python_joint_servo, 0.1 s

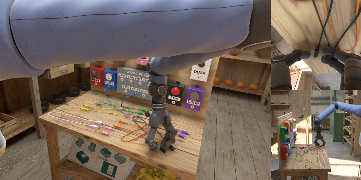R joints 108 53 -130 114 -77 -4 166, 626 -466 18, -9 -25 -96, 95 -33 0, 31, tips 0 -27 159, 15 26 160, -15 26 160. Torso joints 719. Base. Camera -7 -684 542, 80 48 -37, 54 -84 8
arm.servo_j([1.891, 0.929, -2.277, 1.981, -1.351, -0.068, 2.898])
arm.gripper.move(0.031)
arm.move_thumb(0.000, -0.027, 0.159)
arm.move_index(0.015, 0.026, 0.160)
arm.move_middle(-0.015, 0.026, 0.160)
torso.move(0.719)
base.move(0.000, 0.000, 0.000)

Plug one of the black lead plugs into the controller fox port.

arm.servo_j([1.877, 0.932, -2.277, 1.980, -1.338, -0.083, 2.898])
arm.gripper.move(0.023)
arm.move_thumb(0.000, -0.024, 0.159)
arm.move_index(0.015, 0.021, 0.160)
arm.move_middle(-0.015, 0.021, 0.160)
